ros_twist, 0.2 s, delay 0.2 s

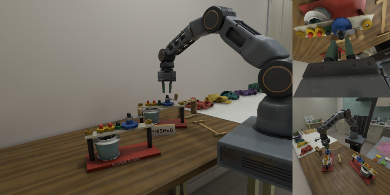R 594 -83 199, -5 13 -99, -78 -62 -4, 23. Base. Camera -54 691 365, 71 -68 -19, -70 -71 -6

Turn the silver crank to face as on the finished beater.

twist: {linear: {x: 0.001, y: 0.001, z: 0.011}, angular: {x: 0.03, y: -0.11, z: 0.67}}
gripper: {position: 0.023}
cmd_vel: {linear: {x: 0.000, y: 0.000}, angular: {z: 0.00}}
